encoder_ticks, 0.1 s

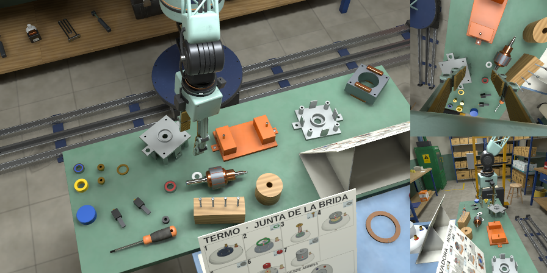R joints 13 48 96 -13 35 78, 837 -235 162, 0 -14 -99, 99 16 -2, 83. Torso joints 235. Base. Camera 1534 -377 1286, -52 14 -85, 30 95 -3
2198,2590,3137,1896,2450,2937,83,235,0,0,2048

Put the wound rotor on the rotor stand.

2163,2628,3073,1884,2480,3063,83,235,0,0,2048
